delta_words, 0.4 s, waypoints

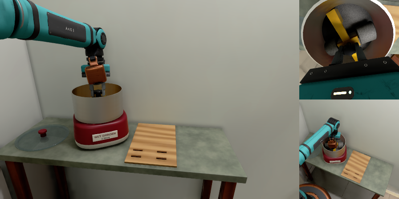R -220 253 738, 2 99 -10, 98 0 19, 35. Camera 460, 0 35 93, 100 -1 0

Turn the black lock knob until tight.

R up 1 cw 10 open 11
